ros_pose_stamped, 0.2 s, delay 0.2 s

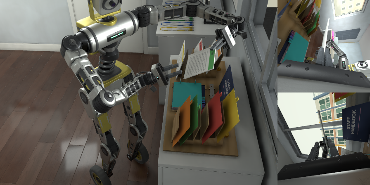R 378 153 1071, 70 59 40, 34 23 -91, 30. L 464 308 1148, 1 -96 -29, -40 -27 87, 3. Base. Camera 1175 -778 1894, -60 51 -62, 67 74 -5
right_pose: {position: {x: 0.3778, y: 0.1527, z: 1.0714}, orientation: {x: -0.500, y: 0.220, z: -0.371, w: 0.751}}
right_gripper: {position: 0.0301}
left_pose: {position: {x: 0.4644, y: 0.3079, z: 1.1482}, orientation: {x: 0.788, y: -0.162, z: 0.128, w: 0.580}}
left_gripper: {position: 0.0032}
base: {forward: 0.0000, left: 0.0000, turn_left: 0.000}

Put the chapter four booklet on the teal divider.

right_pose: {position: {x: 0.3780, y: 0.1526, z: 1.0720}, orientation: {x: -0.499, y: 0.220, z: -0.371, w: 0.751}}
left_pose: {position: {x: 0.4717, y: 0.2918, z: 1.1407}, orientation: {x: 0.774, y: -0.139, z: 0.104, w: 0.609}}
left_gripper: {position: 0.0000}
